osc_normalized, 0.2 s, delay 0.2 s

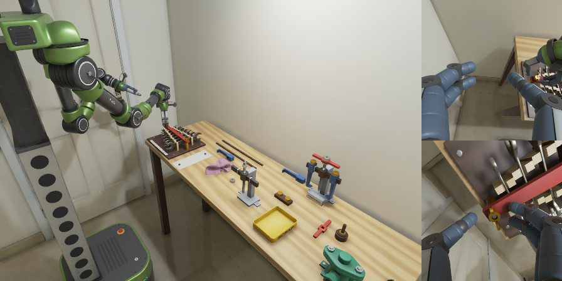R 590 167 943, -5 -7 -100, -43 -90 8, 45, tips 0 -30 145, 12 33 146, -12 32 146. L 497 343 1112, 82 0 -58, 0 -100 0, 45, tips 0 32 145, 12 -31 146, -12 -30 146. Base. Camera -75 -1245 1679, 51 70 -50, 80 -60 -2

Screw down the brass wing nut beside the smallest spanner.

[-0.012, -0.022, 0.019, 0.000, 0.000, 0.000, 0.29, 0.000, 0.000, 0.000, 0.000, 0.000, 0.000, 0.000, 0.000, 0.000, 0.000, 0.000, 0.000, 0.000, 0.000, 0.000, 0.29, 0.000, 0.000, 0.000, 0.000, 0.000, 0.000, 0.000, 0.000, 0.000, 0.000, 0.000, 0.000]
